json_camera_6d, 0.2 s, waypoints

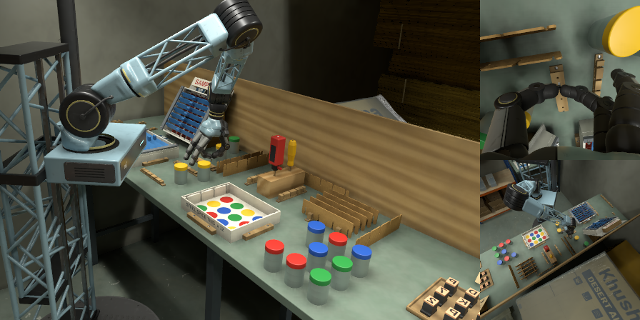R -122 -11 1696, -13 92 36, -86 7 -50, 1, tips 0 -14 159, 30 100 174, 0 10 161, -30 101 174. Base. Camera 672, 6 -93 -37
{"arm": {"position": [-0.122, -0.011, 1.696], "rotation": [0.487, 0.381, -0.786, -0.863, 0.073, -0.499], "gripper": 0.001, "thumb": [0.000, -0.014, 0.159], "index": [0.030, 0.100, 0.174], "middle": [0.000, 0.010, 0.161], "ring": [-0.030, 0.101, 0.174]}, "base": [0.000, 0.000, 0.000]}

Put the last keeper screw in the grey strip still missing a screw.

{"arm": {"position": [-0.121, -0.014, 1.693], "rotation": [0.487, 0.376, -0.788, -0.864, 0.078, -0.497], "gripper": 0.000, "thumb": [0.000, -0.010, 0.157], "index": [0.030, 0.101, 0.174], "middle": [0.000, 0.003, 0.158], "ring": [-0.030, 0.100, 0.174]}, "base": [0.000, 0.000, 0.000]}
